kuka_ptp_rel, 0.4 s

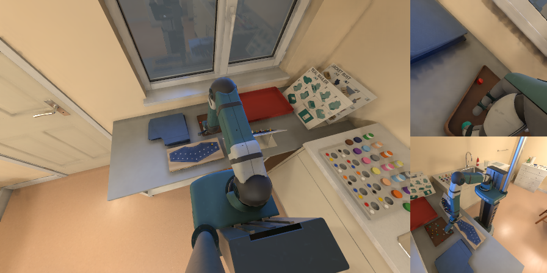R joints -4 66 107 -30 0, 578 49 28, 0 0 -100, 100 6 0, 10, tips 15 29 125, 15 65 126, 6 44 74. Torso joints 778. Base. Camera 6 161 933, 50 -9 -86, -19 -98 0

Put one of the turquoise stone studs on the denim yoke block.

PTP_REL {A1 0.09, A2 0.46, A3 -1.78, A4 1.32, A5 -0.07}
GRIP(10.1)
